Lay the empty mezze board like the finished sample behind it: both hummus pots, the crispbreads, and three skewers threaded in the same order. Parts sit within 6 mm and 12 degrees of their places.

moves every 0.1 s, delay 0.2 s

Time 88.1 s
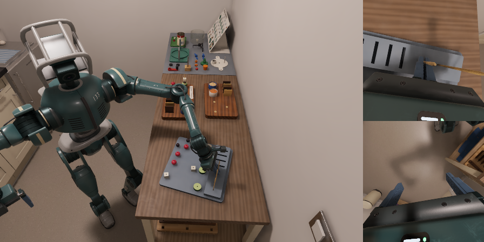C545 R354700332499600500572500570110e288669356 L546743404548587485470501405003e497680482

hold
L500492500
L500484501e501490503
L501479504e501487508
L503478511500499500500
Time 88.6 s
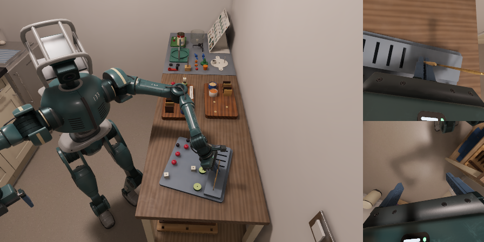C545 R354700332499600500572500570110e288669356 L546741404548587485470501405003e497680482

L505479525500498500500
L508482539500497500500
L510485548500497500500
L510487551500497500500
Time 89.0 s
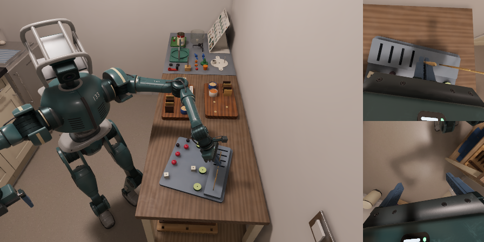C545 R354700332499600501572500570110e288669356 L548732412548587486471501404003e498675488

L510492552500497500500
L510495552500497500500
L510498553500497500500
L510500553500497500500
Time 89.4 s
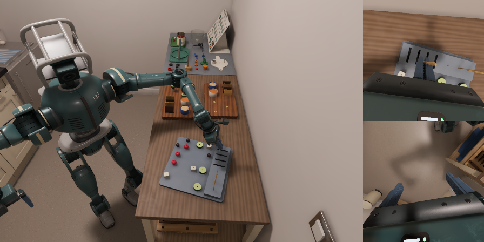C545 R354700332499600501572500570110e288669356 L552727434549586488476500403003e497673508

L511501553501497500500
L511500552500497500500
L510500552500496500500
L510500553500496501500
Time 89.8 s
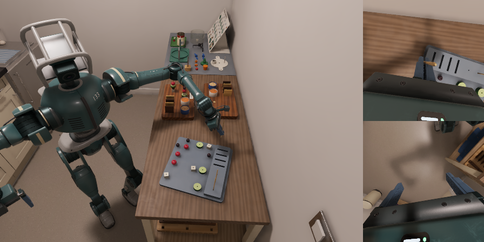C545 R354700332499600501572500570110e288669356 L557726457550586491480501402003e492674525

L510501552500497501500
L510501553501497500500
L510500553501497499500
L511499553500497500500
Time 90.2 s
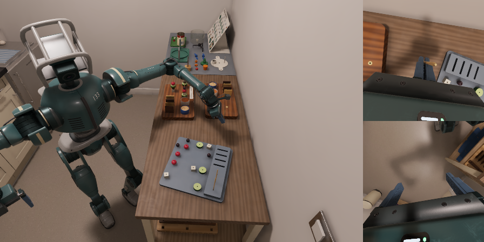C545 R354700332499600501572500570110e288669356 L561727481549587493485500401003e485674539

L511500553500497500500
L511501552500496500500e485502515
L510503552500496500500e487503513
Re500500500 L510505552500497500500e489504511
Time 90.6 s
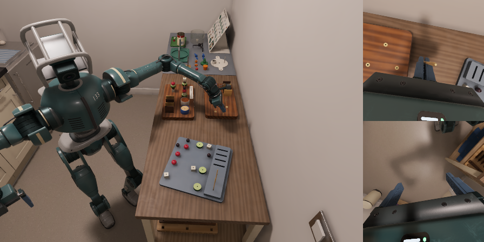C545 R354700332499600500572500570110e288669356 L566727504550586496490501401003e477674548

L510508551500497500500
L510512547500497500500
L507517536
L504518523500499499500
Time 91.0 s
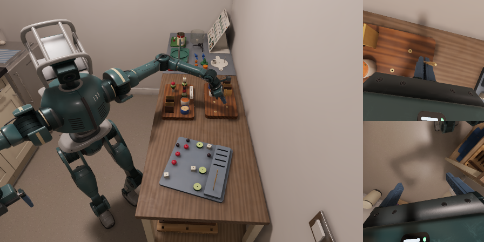C545 R354700332499600500572500570110e288669356 L570729526550587498495500400003e472675552

L502515511
L501511503
hold
hold
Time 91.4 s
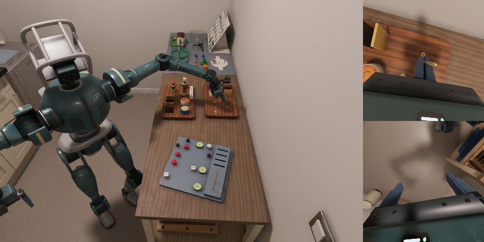C545 R354700332499600500572500570110e288669356 L572736535551586498496500400003e472675553

L499500500
hold
L501500500
L508501499
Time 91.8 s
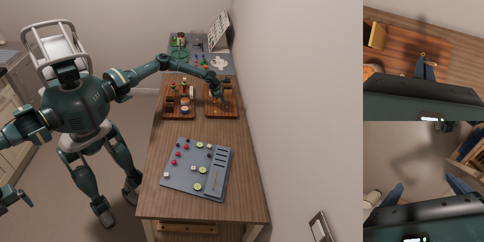C545 R354700332499600500572500570110e288669356 L572737535551586498496501400003e472675553

L515502499
L514503499
L509504500
L504506500
